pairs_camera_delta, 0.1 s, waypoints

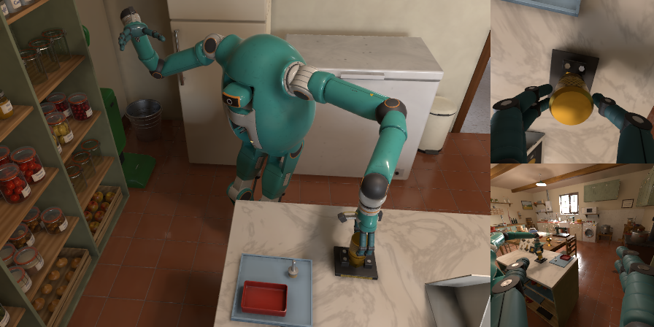R -373 -439 1397, 39 63 -67, -92 25 -30, 126, tips 0 -75 146, 12 74 147, -12 74 147. L 351 241 1187, 2 77 64, 0 -64 77, 58, tips 0 38 145, 12 -37 146, -12 -37 146. Base. Camera 1047, -2 -78 -63

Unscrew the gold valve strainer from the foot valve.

R: position x=+0 y=-1 z=+0 rotation rx=+0.0 ry=-0.1 rz=-0.1 | L: position x=+0 y=+0 z=+0 rotation rx=+0.2 ry=+9.0 rz=+7.4 grip=-1 thumb thumb_x=+0 thumb_y=+0 thumb_z=+0 index index_x=+0 index_y=+0 index_z=+0 middle middle_x=+0 middle_y=+0 middle_z=+0 | base forward=+0 left=+0 turn_left=+0.0
